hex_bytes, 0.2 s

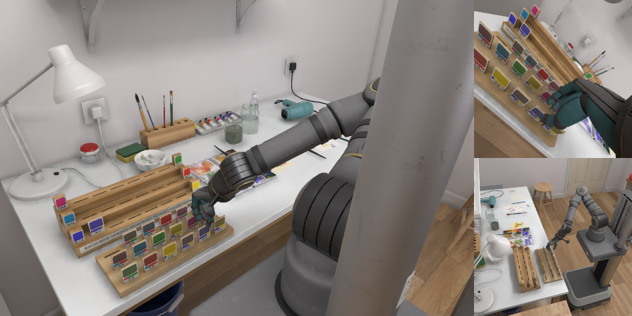R -68 550 662, -1 100 0, -66 -1 75, 20, tips 13 23 104, 18 56 106, 3 55 105. Base. Camera 634, 1 49 87, 100 -2 0

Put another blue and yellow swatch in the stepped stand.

80E8118CF8197FF7E3E167FC83C8007FF7B28008007BF800800800800
